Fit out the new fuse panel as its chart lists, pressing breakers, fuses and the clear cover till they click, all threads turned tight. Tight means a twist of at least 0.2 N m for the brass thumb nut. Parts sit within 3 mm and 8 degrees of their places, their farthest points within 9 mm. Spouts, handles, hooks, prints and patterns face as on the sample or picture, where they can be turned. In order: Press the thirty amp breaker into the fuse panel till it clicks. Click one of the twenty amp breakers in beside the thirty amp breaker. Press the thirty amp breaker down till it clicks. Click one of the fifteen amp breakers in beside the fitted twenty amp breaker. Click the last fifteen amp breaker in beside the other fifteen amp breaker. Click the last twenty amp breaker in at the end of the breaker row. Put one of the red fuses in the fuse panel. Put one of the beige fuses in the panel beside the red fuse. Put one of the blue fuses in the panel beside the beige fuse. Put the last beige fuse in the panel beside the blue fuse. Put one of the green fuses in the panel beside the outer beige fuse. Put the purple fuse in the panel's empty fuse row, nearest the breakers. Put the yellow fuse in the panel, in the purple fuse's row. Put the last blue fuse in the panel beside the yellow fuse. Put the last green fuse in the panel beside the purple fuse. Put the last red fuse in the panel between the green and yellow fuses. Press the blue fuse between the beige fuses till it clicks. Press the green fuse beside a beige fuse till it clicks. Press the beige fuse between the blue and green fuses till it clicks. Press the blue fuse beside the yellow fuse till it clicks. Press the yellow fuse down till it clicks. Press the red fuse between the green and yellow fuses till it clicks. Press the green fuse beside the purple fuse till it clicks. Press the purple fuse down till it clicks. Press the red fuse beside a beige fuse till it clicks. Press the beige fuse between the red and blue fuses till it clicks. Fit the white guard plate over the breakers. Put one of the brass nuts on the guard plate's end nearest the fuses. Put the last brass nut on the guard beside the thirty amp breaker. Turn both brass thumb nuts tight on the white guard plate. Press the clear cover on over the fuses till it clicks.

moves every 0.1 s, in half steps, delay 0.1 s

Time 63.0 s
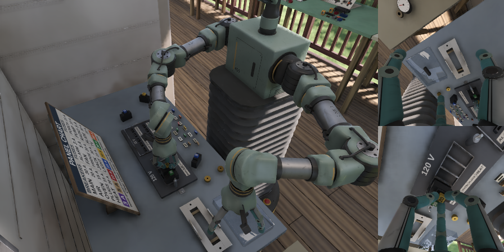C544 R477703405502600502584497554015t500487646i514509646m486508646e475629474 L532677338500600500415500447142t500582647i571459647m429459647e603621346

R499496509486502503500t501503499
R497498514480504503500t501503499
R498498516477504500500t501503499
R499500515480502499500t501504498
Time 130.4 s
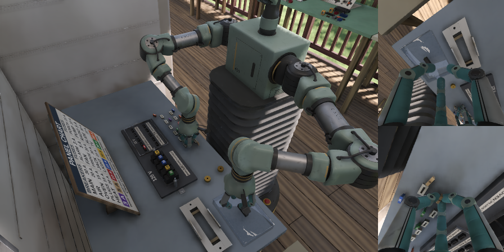C544 R499721450500600500419500442003t500489646i507505644m494506644e461625496 L537686355500600500415500447027t500522647i519489647m481489647e607625346

hold
hold
R499482503500504500500
R494458502500512500500
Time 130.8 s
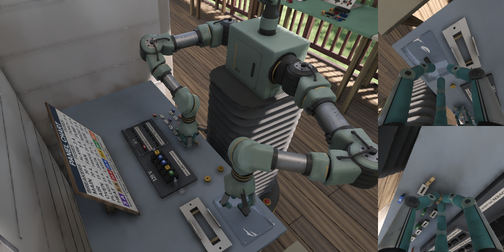C544 R499721450500600500419500442003t500489646i507506644m494506644e461625497 L537686355500600500415500447027t500522647i519489647m481489647e607625346

R479442502500538500500
R458446501499572498500
R439462504501602497500
R428480502500620496500
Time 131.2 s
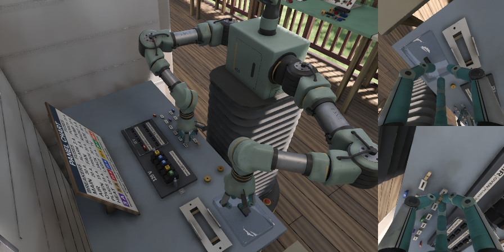C544 R496714450501600500410501456003t500489646i507506644m494506644e460621500 L537686354500600500415500447027t500522647i519489647m481489647e607625346

R424492503500630496500
R422496502500632496500
R422498504499634498500
R422498504499634498500
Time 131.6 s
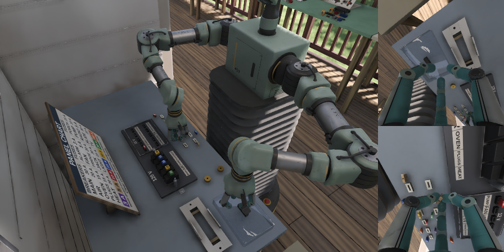C544 R483712449504600499405504532003t500489646i507506644m494506644e456626511 L536686355500600500415500447027t500522647i519489647m481489647e607625346

R422498504497634499500
R422498504497634499500
R422498504496634500500
R423498501496634500500
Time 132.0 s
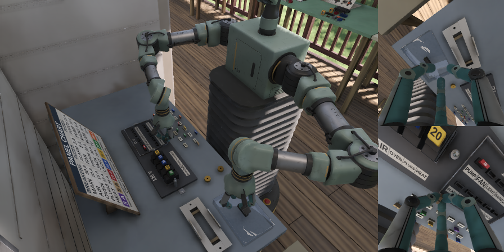C544 R471712450503600496445505583003t500489646i507506644m494506644e455630517 L537686355500600500415500447027t500522647i519489647m481489647e607625346

R423498501496634500500
R423498501496634501500
R424498503496634501500
R424500503497632503500
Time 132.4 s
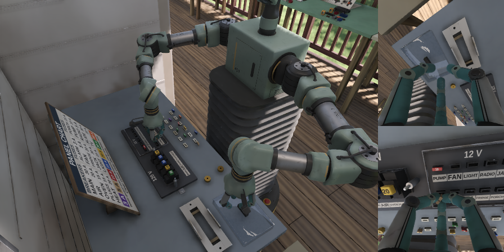C544 R459712449500600493516507599003t500489646i507506644m494506644e455634522 L537686355500600500415500447027t500522647i519489647m481489647e607625346

R430504503497620503500
R443512502497600503500
R462514502497570503500
R481510501499540503500
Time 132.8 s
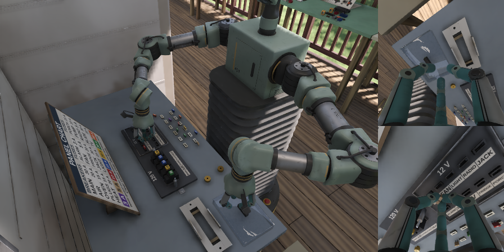C544 R447713449494600494574508567003t500489646i507506644m494506644e455638522 L537686355500600500415500447027t500522647i519489647m481489647e607625346

hold
R499500503
hold
hold
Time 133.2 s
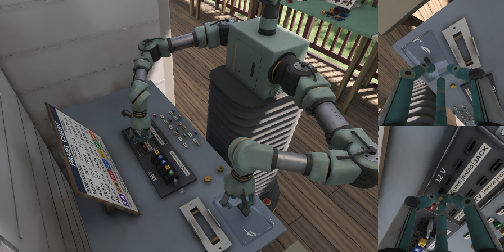C544 R444714449492600495584509553003t500489646i507506644m494506644e455640521 L537686355500600500415500447027t500522647i519489647m481489647e607625346

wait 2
R501500502t500514492i487491491m513490491
R499506503t500522486i478486482m522485481
R498512501t500524485i475484479m524484479
R501516502t500524485m524484479
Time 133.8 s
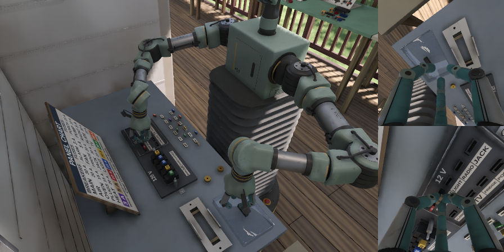C544 R444715449492600495584510553000t500490645i506505643m495505643e456640521 L537686355500600500415500447027t500522647i519489647m481489647e607625346

R503522503
R504526505
R504528505
R505530507
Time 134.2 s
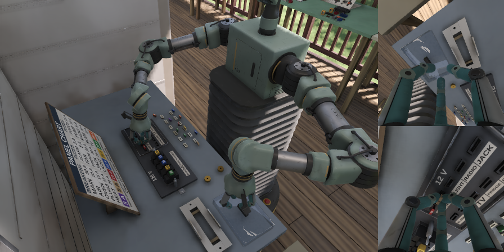C544 R444717449491599495584510553000t500490645i506505643m495505643e456642521 L537686355499600500415500447027t500522647i519489647m481489647e607625346

hold
R505522507501500497500
R502508506t500524484
R501496504m523485480
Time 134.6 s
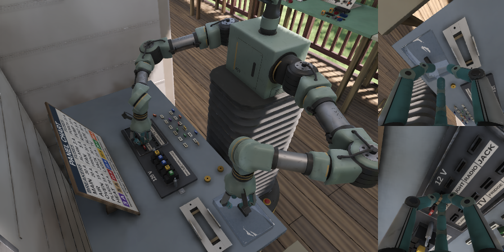C544 R444718449491599494584511553000t500490646i506504643m496504643e456643521 L537686355499600500415499447027t500522647i519489647m481489647e607625346

R501494504
R501494504
hold
hold
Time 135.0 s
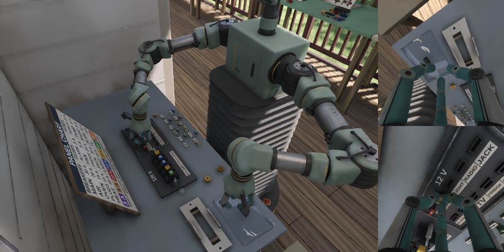C544 R444718449492600495584509553000t500490645i506505643m495505643e456642521 L536686354500600500415500447027t500522647i519489647m481489647e607625346

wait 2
Rt500513493i487492491m513491491
Rt500499500i499500500m501500500
Rt500499500i501501500m499501500
Rt500498500i502501500m498501500
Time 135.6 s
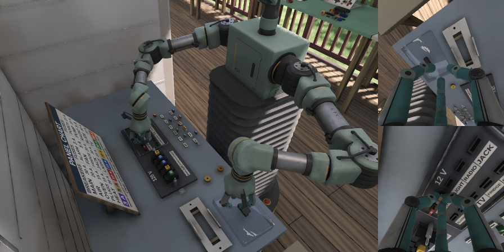C544 R444717449492600495584509553003t500488646i507505644m494506644e456642521 L537686355500600500415500447027t500522647i519489647m481489647e607625346

Rt500498499i503501499m497501499
Rt500497499m497501499
hold
hold
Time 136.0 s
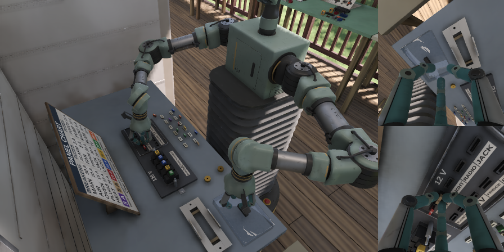C544 R444717449492600495584509553009t500485646i509507643m492507643e456642521 L537686355500600500415500447027t500522647i519489647m481489647e607625346

R501490502t500499501i502501502m497501502
R501476502t500498501i504502503m496502503
R507464512502500495500i505502503m495502503
R517460532508498486500
R534468560511496483500t500499500i503501501m497500501
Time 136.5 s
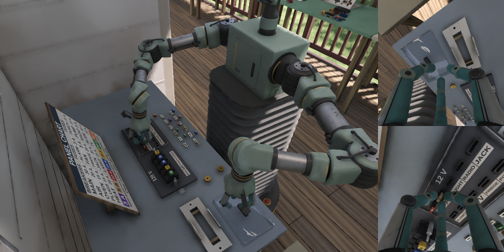C544 R444715449493600495584509553016t500483646i513508646m488509646e456640521 L537686355500600500415500447027t500522647i519489647m481489647e607625346

R550478592508492488500m498500500
R564488619505490492500
R572492633503488497500
R574494639501488497500
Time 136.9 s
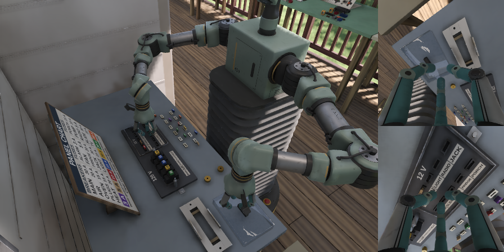C544 R451711461500600500583501556020t500482646i515509647m485509646e454637531 L537686354500600500415500447027t500522647i519489647m481489647e607625346

R576496638499488498500
R576498638499488498500
R578498637500490500500
R575500636502490499500
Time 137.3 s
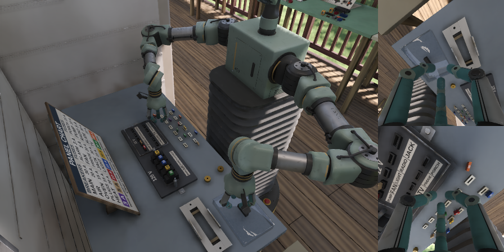C544 R463711483500600500579500561020t500482646i515509647m485509646e456636552 L537686355500600500415500447027t500522647i519489647m481489647e607625346

R575504634502490499500
R566516616501490497500
R550528586499492498500
R531532554
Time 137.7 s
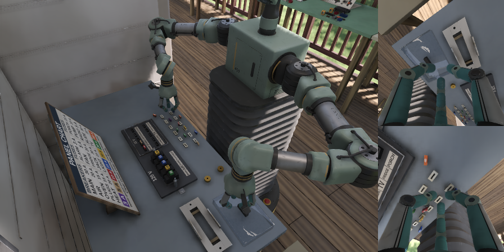C544 R474712505500600500575500566020t500482646i515509647m485509646e463636572 L537686355500600500415500447027t500522647i519489647m481489647e607625346

hold
hold
R503502503
hold
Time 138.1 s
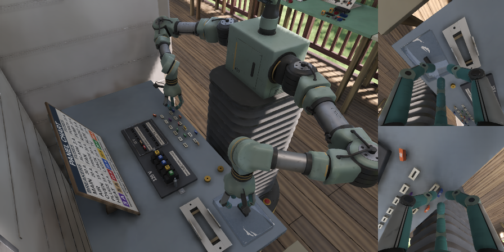C544 R478716511501600500574500567020t500482646i515509647m485509646e466637578 L537686355500600500415500447027t500522647i519489647m481489647e607625346

hold
R501508502
R501518502
R501524502
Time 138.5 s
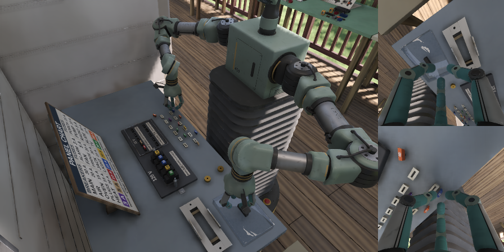C544 R478717511501600500574500567020t500482646i515509647m485509646e466638578 L537686355500600500415500447027t500522647i519489647m481489647e607625346

R501524502
R501516502
R501508502
hold
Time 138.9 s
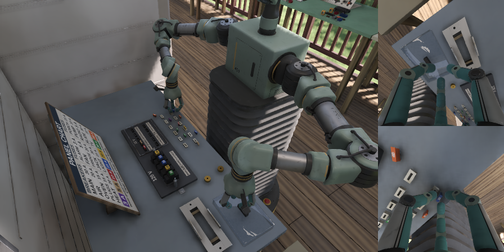C544 R478720511501600500574500567020t500482646i515509647m485509646e467640577 L537686355500600500415500447027t500522647i519489647m481489647e607625346

hold
hold
Rt500504500i496498500m503498500
Ri496497500
R503500501t500504500i495497500m504498500
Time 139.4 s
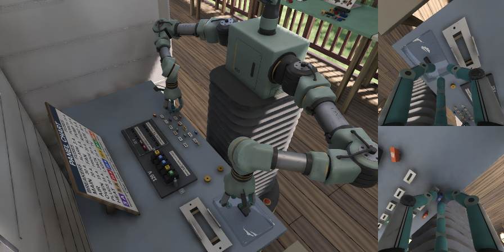C544 R478721511501600500574500567017t500483646i514508647m486508646e467640577 L537686355500600500415500447027t500522647i519489647m481489647e607625346

Rt500499500i495497500m504498500
Ri495497500
Ri495497500m504498501
Ri495497500m504498501
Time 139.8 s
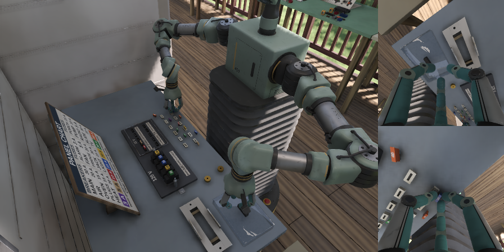C544 R478721511501600500574500567011t500483647i509505647m490506646e467640577 L537686355500600500415500447027t500522647i519489647m481489647e607625346

R501498502i496497500m504497500
Rm506497499
Rt500504499i495498497m505497497
Rt500507497i491496494m508496494
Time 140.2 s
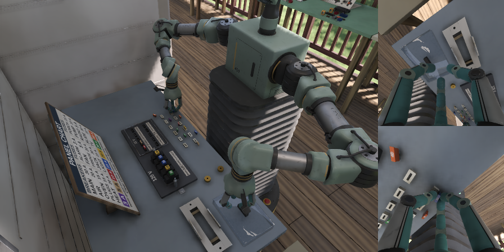C544 R478721511501600500574500567006t500482647i506503648m493504648e467640577 L537686355500600500415500447027t500522647i519489647m481489647e607625346

Rt500510496i488494492m511494492
hold
hold
hold
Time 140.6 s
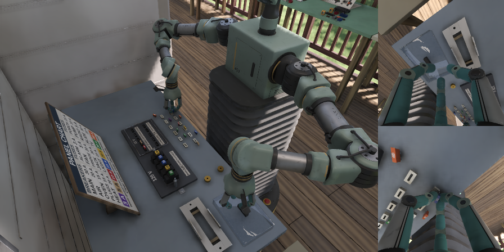C544 R478721511501600500574500567003t500484646i505501646m493502646e467640577 L536686355500600500415500447027t500522647i519489647m481489647e607625346

hold
R503494501
R499474496
R491452486500502500500
R468446456499504503500i489495493m511495494
R448452426497508503500
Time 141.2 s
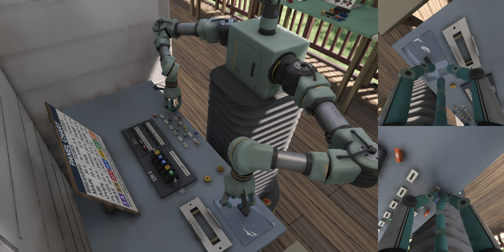C544 R477718510501600500574500567002t500485646i505501646m493502646e466639577 L537686355500600500415500447027t500522647i519489647m481489647e607625346

R429470399498510505500
R419482383498510505500
R414492376496512506500e461498386
R414496374496512506500
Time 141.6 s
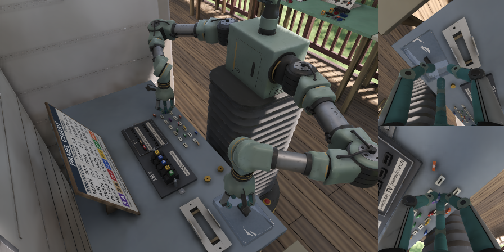C544 R465712494498600499578502563002t500485646i505501646m493502646e459637561 L536686355500600500415500447027t500522647i519489647m481489647e607625346

R414496374494512507500
R413498377494512507500
R415498378496512506500
R418500386496512506500
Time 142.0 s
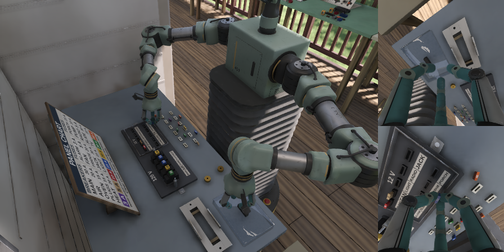C544 R453712476496600497581505558002t500485646i505501646m493502646e455637547 L537686355500600500415500447027t500522647i519489647m481489647e607625346

R434508405
R453514432496506506500
R472512461
R487506483
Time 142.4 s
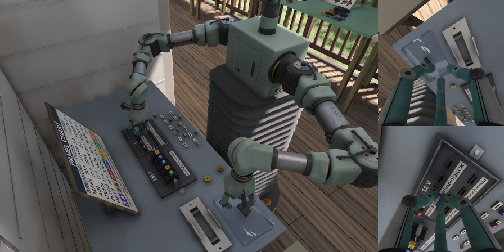C544 R441713459493600496584508554002t500485646i505501646m493502646e455639531 L537686354500600500415500447027t500522647i519489647m481489647e607625346

hold
hold
R501498502500500500500
hold
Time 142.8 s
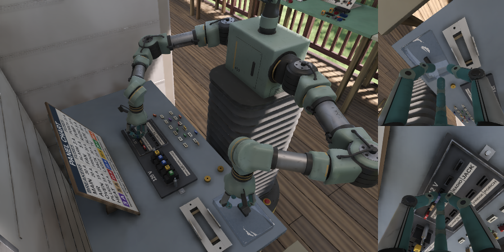C544 R439714457492600495584510553002t500485646i505501646m493502646e455640528 L537686355500600500415500447027t500522647i519489647m481489647e607625346

hold
R501498504500506489500
R502500506499510481500
R502502506499510481500
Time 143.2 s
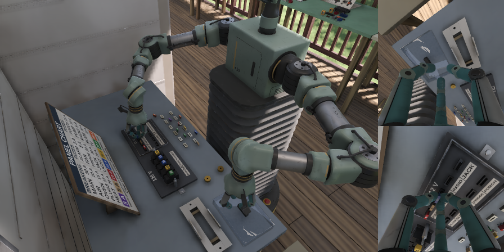C544 R439714457494600495585507552002t500485646i505501646m493502646e455640528 L537686354500600500415500447027t500522647i519489647m481489647e607625346

R504504505
R503504503
R503506503
R501506504
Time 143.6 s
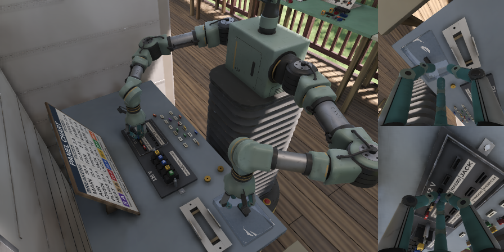C544 R440715457501600495587501549002t500485646i505501646m493502646e455641528 L537686355500600500415500447027t500522647i519489647m481489647e607625346

R501506504
R501504502
hold
hold
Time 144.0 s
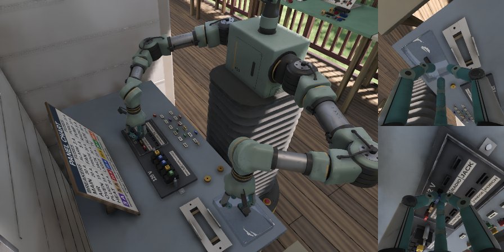C544 R440716457501600495587502549002t500485646i504501646m493502646e455642528 L537686355500600500415500447027t500522647i519489647m481489647e607625346

hold
R503514503t500514493i481490487m519491487
R504524505t500522487i472485476m528485477
R504530505t500524485i470484472m530484473
R504530505
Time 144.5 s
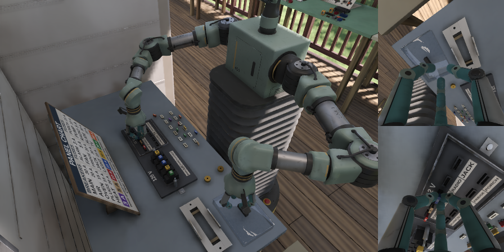C544 R440717457501600495587502549000t500486645i504501646m494502646e455642528 L537686355499600500415500447027t500522647i519489647m481489647e607625346

R504530505
R504526505i471484474
R503514503m529485475
R501500502
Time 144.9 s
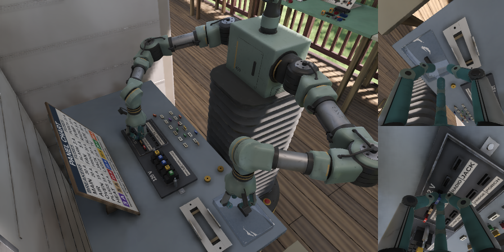C544 R440718457500600494587503549000t500487645i504501645m494502645e456643528 L537686355499600500415499447027t500522647i519489647m481489647e607625346

R501498502
hold
R503498503
hold
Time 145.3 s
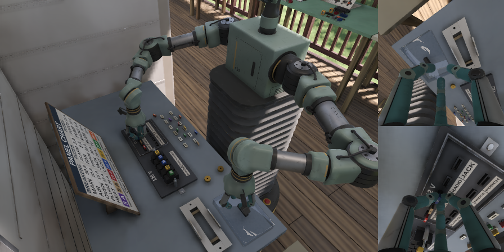C544 R440717457501600495587502549000t500487645i504501645m494502645e455642527 L536686354500600500415500447027t500522647i519489647m481489647e607625346

hold
hold
R503508503t500528481i465481464m534481466
R503518503t500529480i464480462m535481464
R506528504t500529479m536481463
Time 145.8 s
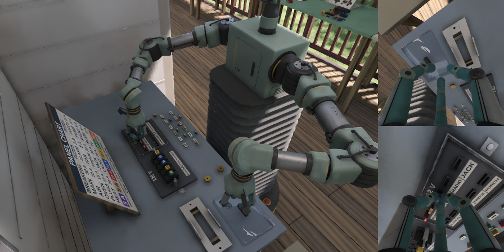C544 R440717457501600495587502549000t500487645i504501645m494502645e455642528 L537686355500600500415500447027t500522647i519489647m481489647e607625346

R507536506
R507538506
R506534504
R503516503503500497500
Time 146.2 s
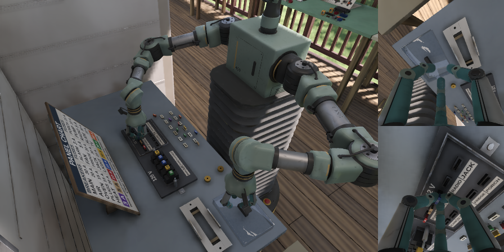C544 R440718457500600494587503549000t500487645i504501644m494501645e456643528 L537686355499600500415499447027t500522647i519489647m481489647e607625346

R501500502
R501496502
hold
R503496503t500529480
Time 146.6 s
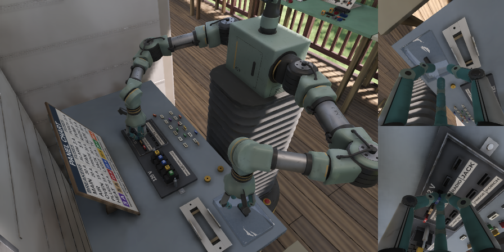C544 R440717457501600495587501549000t500487644i504501645m494502645e456642527 L536686354500600500415500447027t500522647i519489647m481489647e607625346

hold
hold
hold
R503508503
R504520505
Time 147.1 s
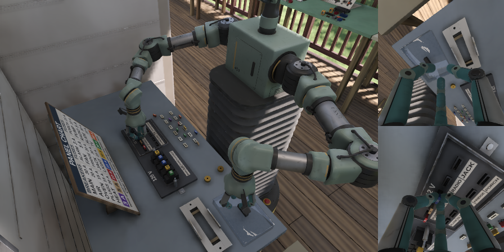C544 R440717457501600495587501549000t500487645i504501645m495502645e455642527 L537686354500600500415500447027t500522647i519489647m481489647e607625346

R504528505
R506532504
R504526505
R503518503
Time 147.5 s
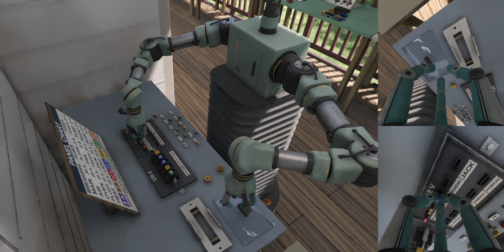C544 R440718457500600495587503548000t500487645i504501644m494501645e456643527 L537686355499600500415499447027t500522647i519489647m481489647e607625346

R501510504
R501504502
hold
hold
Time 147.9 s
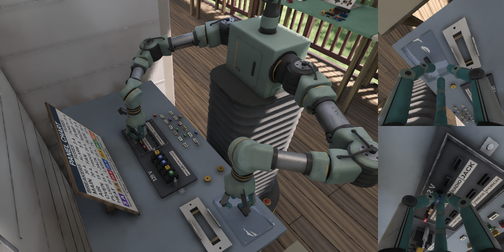C544 R440718457501600495587502549000t500487645i504501645m494502645e456642527 L537686355500600500415500447027t500522647i519489647m481489647e607625346

hold
R503502503t500523486i471484474m529484475
R501498504t500508496i489494493m511494493
R501484504t500499500i500501500m499500500
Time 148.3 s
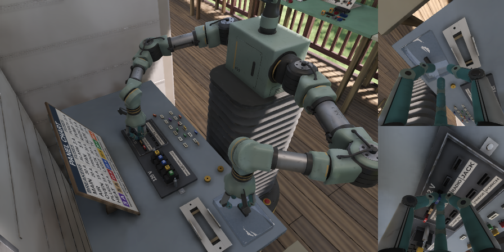C544 R440717457501600495587501549000t500487645i504501645m494502645e455642527 L537686355500600500415500447027t500522647i519489647m481489647e607625346

R505470502t500498500i502501500m499501500
R522456500504502500500t500498499i502501499m498501499
R544448496507502502500t500498499i502501499m498501499
R585458493510504503500t500498499
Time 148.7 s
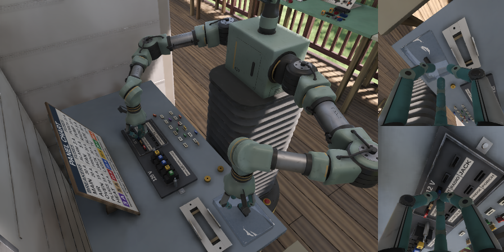C544 R441713457501600496588501548006t500483645i507502645m492503645e455640528 L536686354500600500415500447027t500522647i519489647m481489647e607625346

R621476491507506502500t500498501i508505501m494504501
R645488488504508500500t500500501i508506501m494505501
R654494489502510499500i507505501
R658496489500510500500t500501501i504503501m497503501
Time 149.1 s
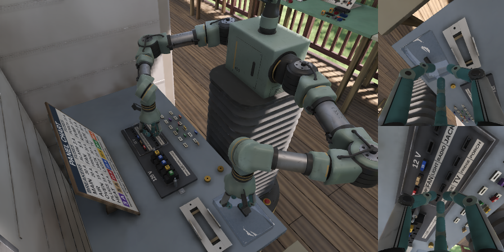C544 R460709455500600500589500545017t500482645i513507646m487507646e455637525 L537686354499600500415500447027t500522647i519489647m481489647e607625346

R660496488499510498500t500500501
R660496488499508498500
R660498488499508498500
R656504488500508500500
